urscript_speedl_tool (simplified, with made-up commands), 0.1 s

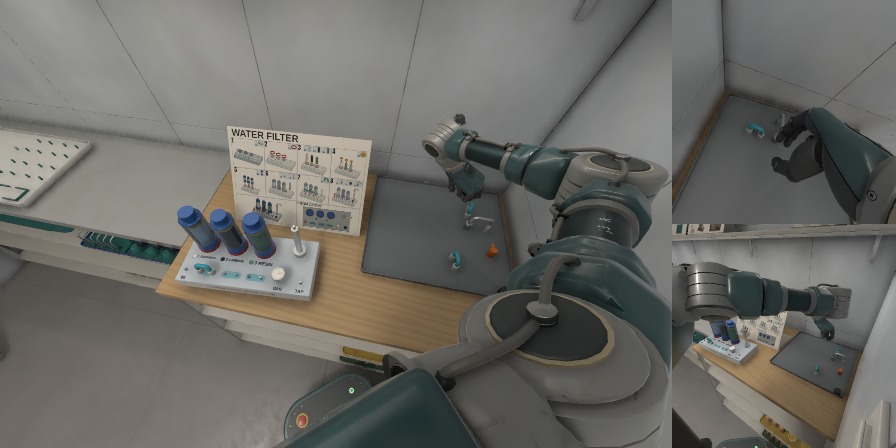R 365 595 518, 8 98 20, 89 2 -46, 23, tips 15 28 124, 24 65 125, 7 66 125, -10 40 66, -22 39 60. Base. Head -27 56. Camera 738, 0 83 56, 100 0 0

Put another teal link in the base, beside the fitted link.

speedl(in_tool([0.115, 0.154, 0.117, -0.07, -0.10, -0.01]), a=5)
rq_move(194)
set_thumb([0.000, 0.000, 0.000])
set_index([0.000, 0.000, 0.000])
set_middle([0.000, 0.000, 0.000])
set_ring([0.000, 0.000, 0.000])
set_little([0.000, 0.000, 0.000])
set_base([0.000, 0.000, 0.00])
set_head([0.00, 0.00])
